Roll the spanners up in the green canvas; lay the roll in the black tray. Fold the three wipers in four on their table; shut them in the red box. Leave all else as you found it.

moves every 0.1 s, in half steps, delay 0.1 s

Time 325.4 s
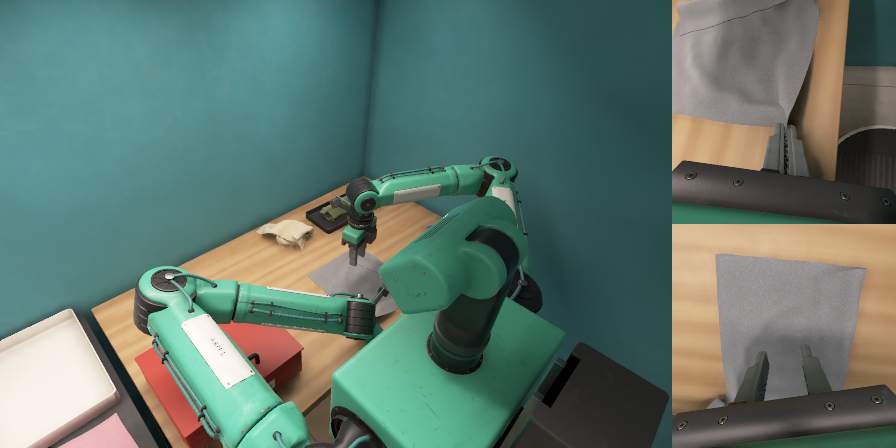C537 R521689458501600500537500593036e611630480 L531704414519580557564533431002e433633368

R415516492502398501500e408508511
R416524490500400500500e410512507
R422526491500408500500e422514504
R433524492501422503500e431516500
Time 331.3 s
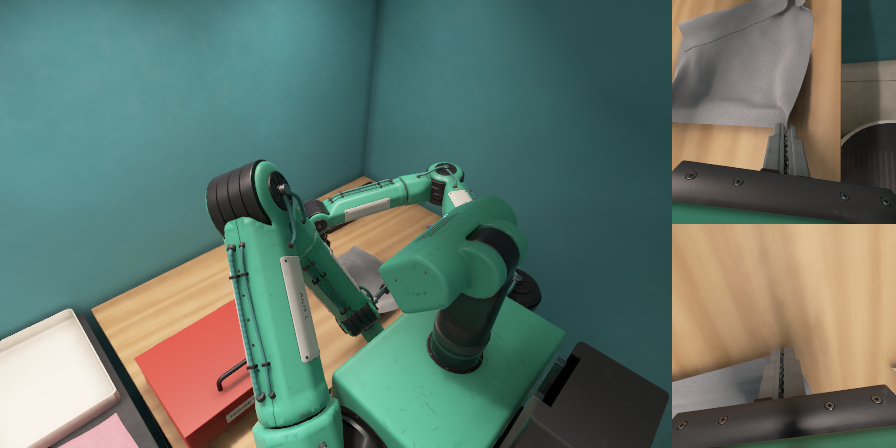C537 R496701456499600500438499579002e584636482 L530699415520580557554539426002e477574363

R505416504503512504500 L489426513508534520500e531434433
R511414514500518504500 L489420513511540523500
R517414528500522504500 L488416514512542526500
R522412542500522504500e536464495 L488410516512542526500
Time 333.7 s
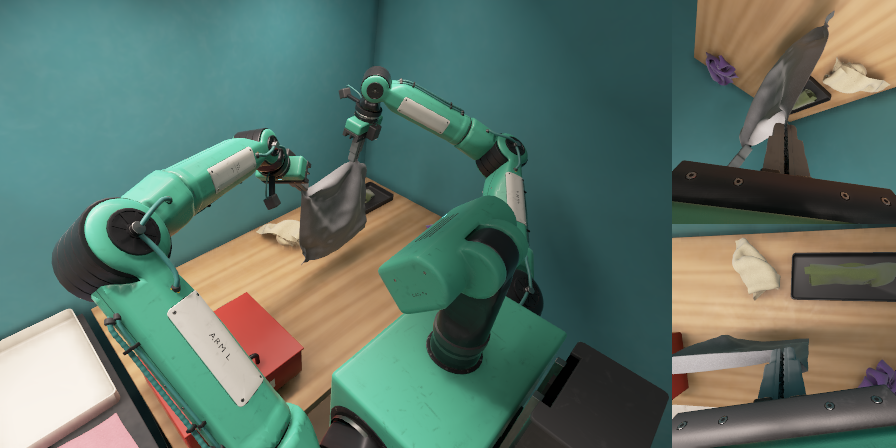C537 R521629496480598507560506580003e614613475 L489628457539575554409523535002e442575336

R503494495497520505500 L475496514513522515500
R501494494497518505500 L485496508513522515500
R501496494498512504500 L492496503509516509500
hold
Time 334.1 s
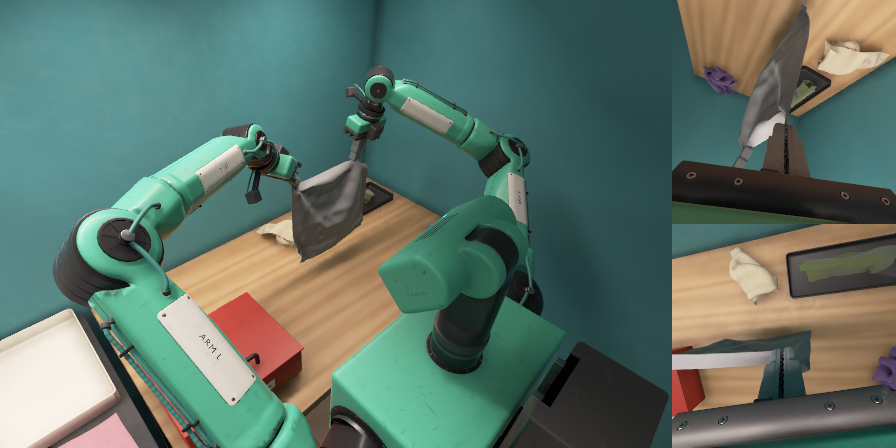C537 R521628495478597508571510570003e616613475 L484627460541574554415509552002e437582340

hold
hold
hold
hold
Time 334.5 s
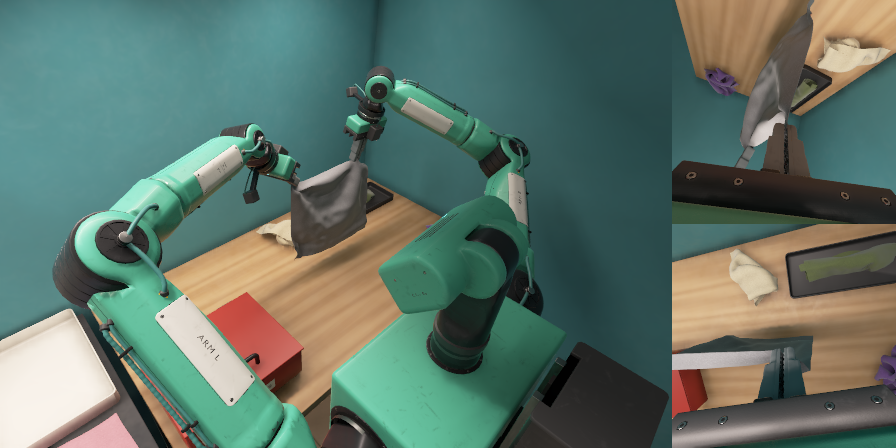C537 R521628495478597508571510570003e616613475 L484627460541573554415509552002e437582340

hold
hold
hold
hold
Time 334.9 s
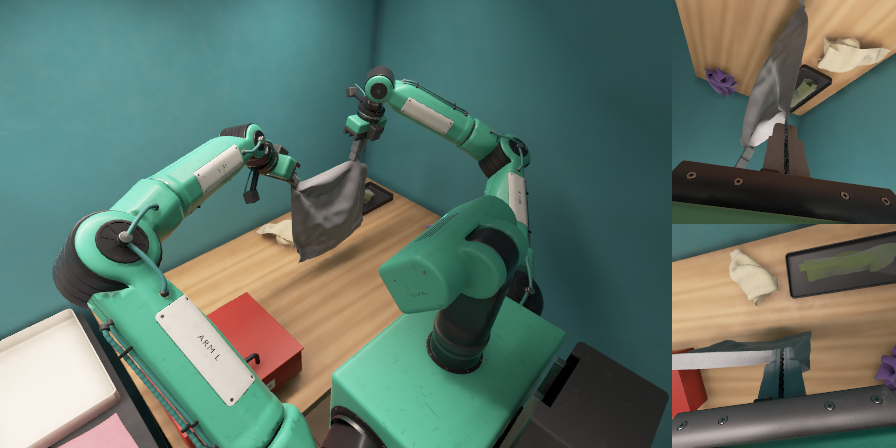C537 R521628495478597508571510570003e616613475 L484627460541573554415509552002e437582340

hold
hold
hold
hold
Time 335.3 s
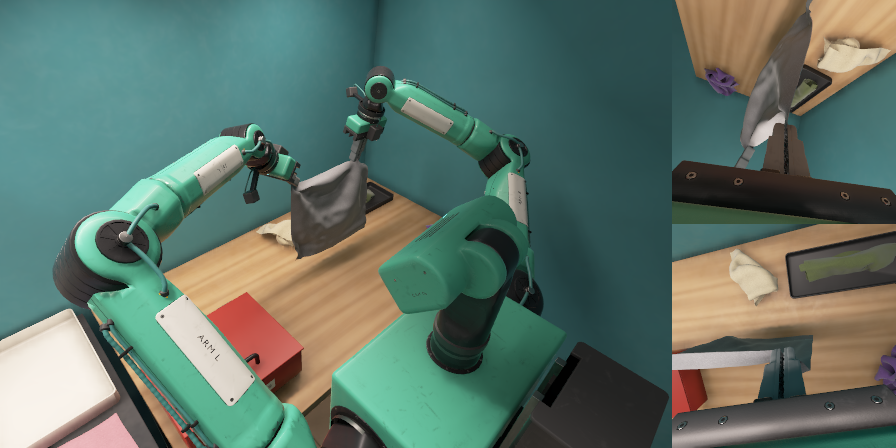C537 R521628495478597508571510570003e616613475 L484627460541573554415509552002e437582340

hold
hold
hold
hold
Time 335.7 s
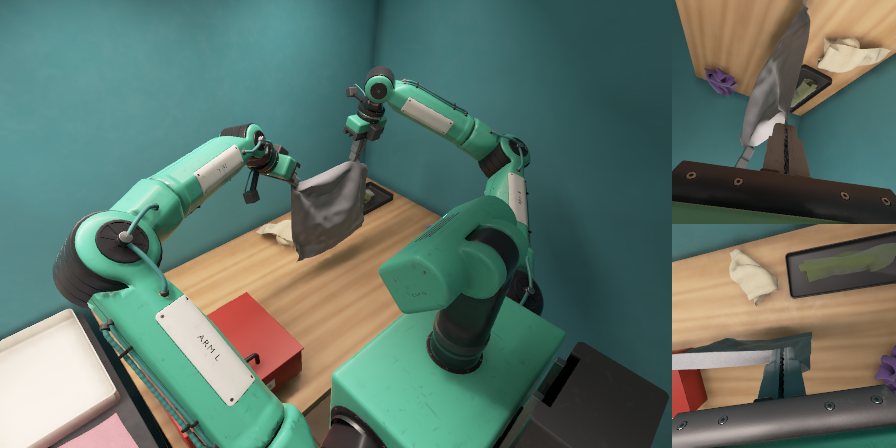C537 R521628495478597508571510570003e616613475 L484627460541573554415509552002e437582340

hold
hold
hold
hold
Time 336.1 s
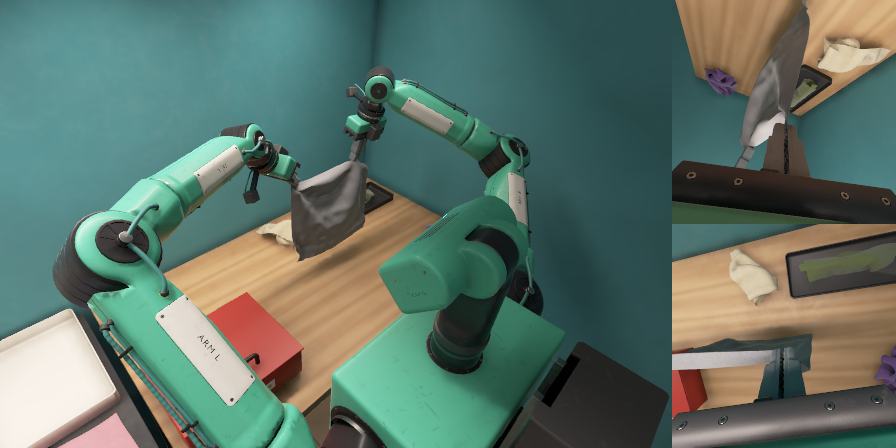C537 R521628495478597508571510570003e616613475 L484627460541573554415509552002e437582340

hold
hold
hold
hold
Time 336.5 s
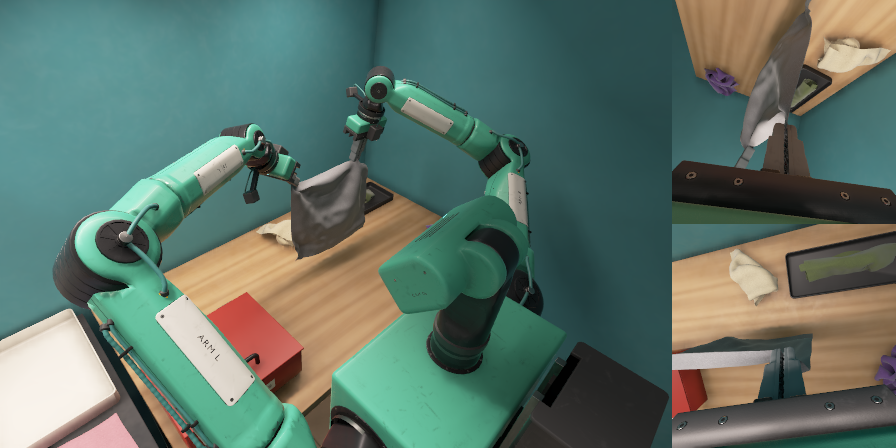C537 R521628495478597508571510570003e616613475 L484627460541573554415509552002e437582340

hold
hold
hold
hold
R488510512 L488512512
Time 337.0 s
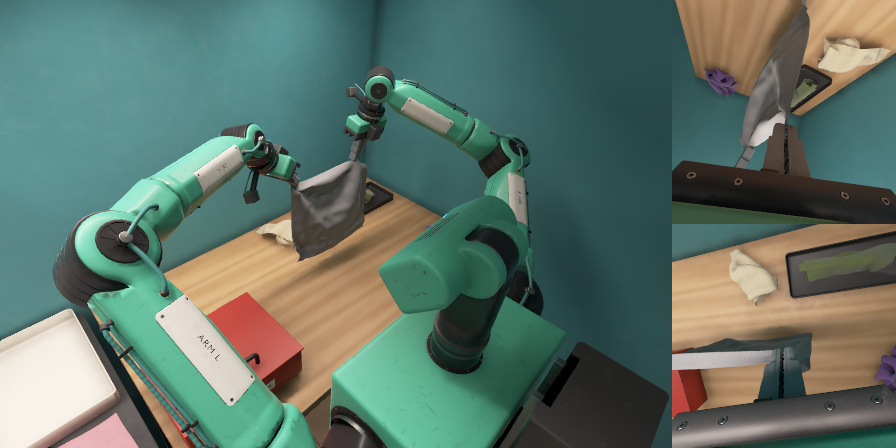C537 R521628495478597508571510570003e616613475 L484627460541573554415509552002e437582340

R476524526 L474526525
R467540535e474506507 L466540532
R472544531 L469544527
R493538505499500497500 L491538505
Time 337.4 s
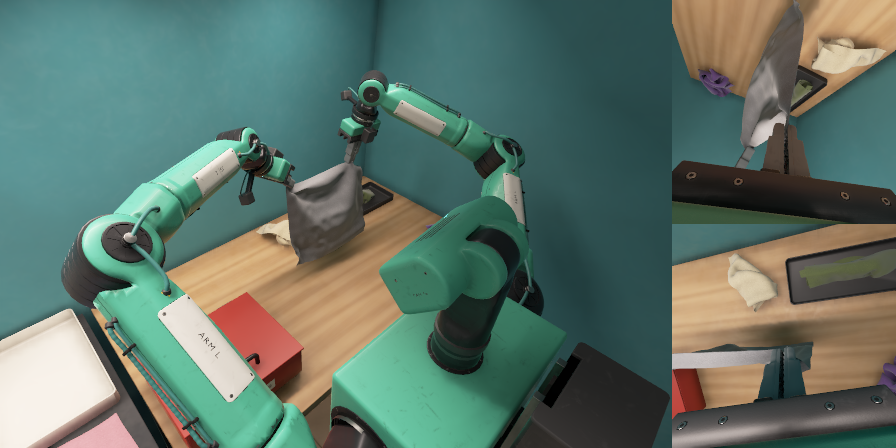C537 R516635502478597508571510570003e612615476 L479634466542574554415510552002e435589346

R516530481495500496500 L513530482
R534526463494500495500 L531528464e502488487
R542530456492500494500 L540528455e503482484
R547536450493500492500 L548536448e503482481
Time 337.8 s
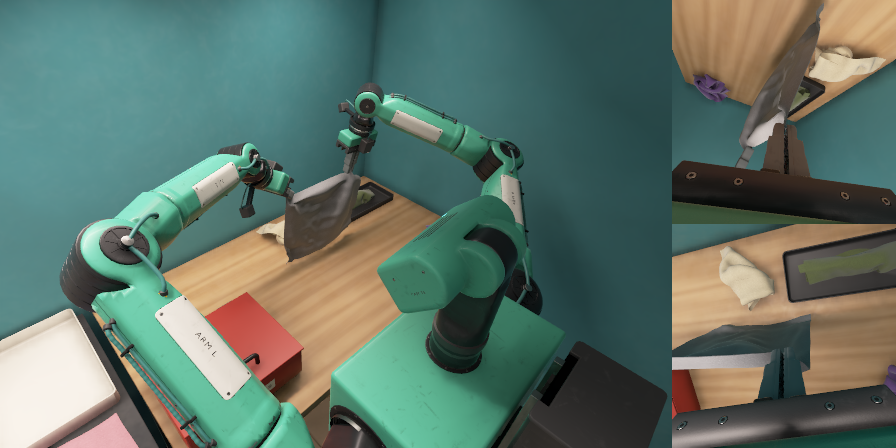C537 R520642498481598504571510570003e617618476 L482642463541573554415509552002e434587342

R550542444493500492500 L552542443e504482482
R554546440493500492500 L556546441e508480484
R557550439492500494500 L558548437
R556554441494500495500 L556554441
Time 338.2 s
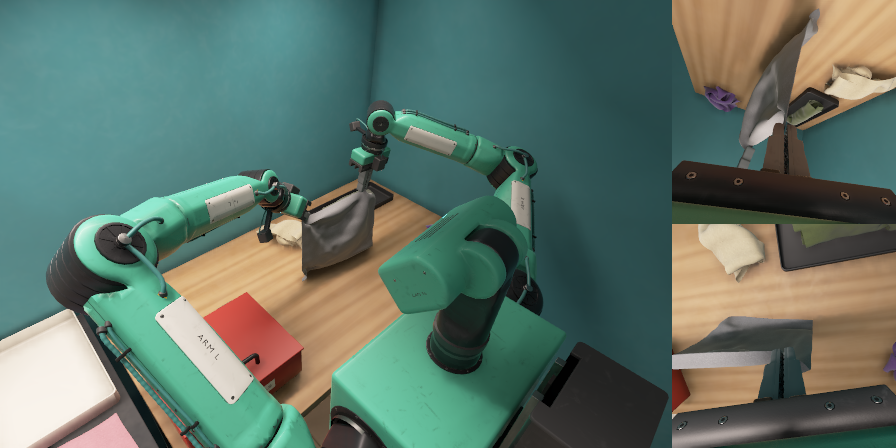C537 R531652486486599499571510569003e628624474 L493651451541573554415509552002e437581338

R551556447494500495500 L551558447
R546560451494500495500 L546562451
R543562452495500496500 L545564453
R540560455495500496500e537522485 L543560454
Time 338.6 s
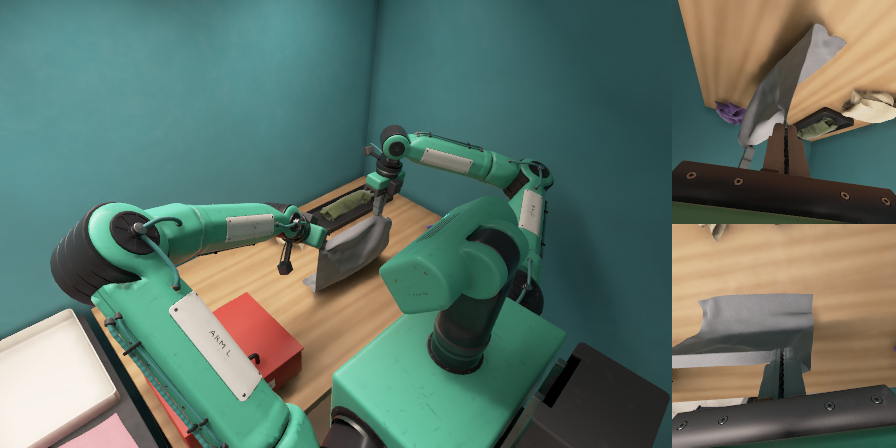C537 R542665475490599495572511569003e638631471 L504664440541573554415509552002e443576339

R538556459495500496500e532518485 L539558457499502502500
R535554459495500496500 L535556459
R535558461495500496500 L535560461
R534558463497500496500 L536560462
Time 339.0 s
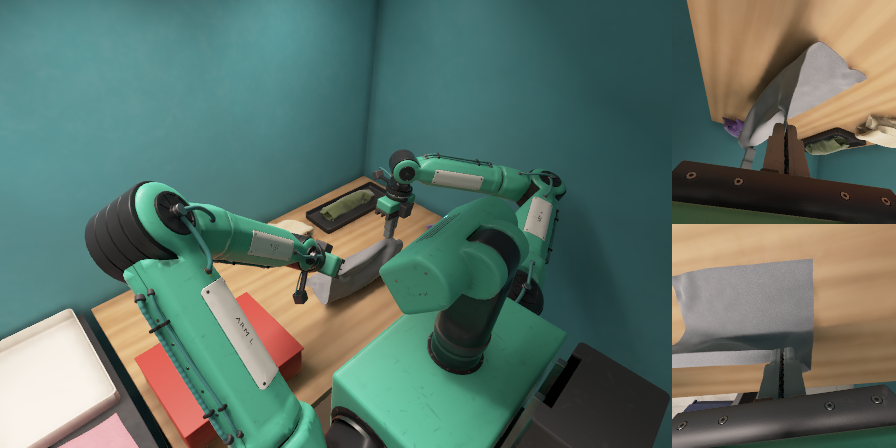C537 R549678466493599492572511568003e646636467 L512677431541574554415509552002e454572345

R534558463497500496500 L536558464
R530552466497502496500 L532552467
R525544472497502496500 L526544470
R518532478497500496500 L518534478
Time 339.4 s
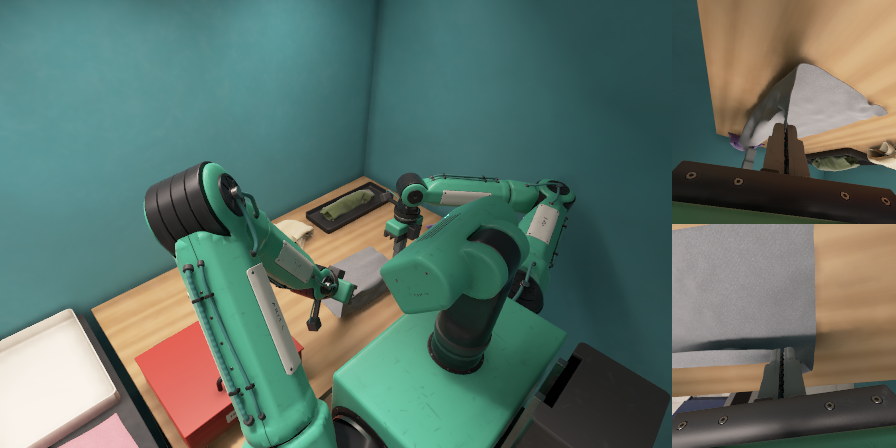C537 R556690459495599490573510568003e651640464 L519689424541574554415509552002e467570354

R512522484497500496500 L512522484
R506508492498500499500 L505510489
R502500496
hold
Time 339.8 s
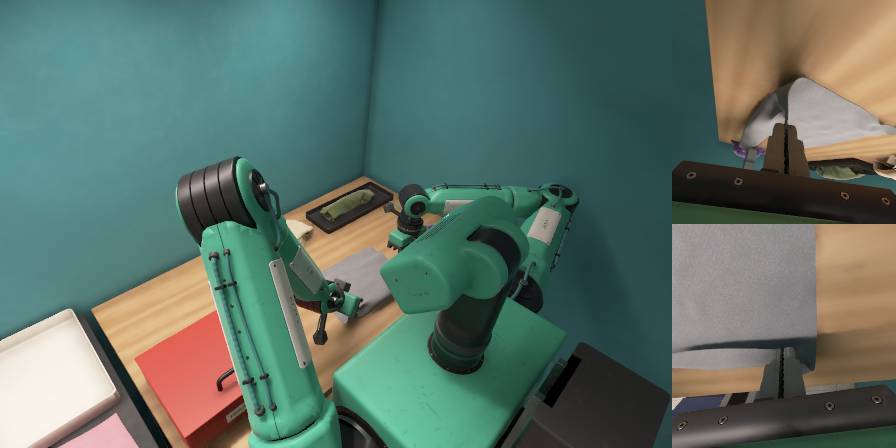C537 R559694457497599488573511568003e653641463 L521694421541574554415509552002e470571356

hold
hold
hold
R501498498
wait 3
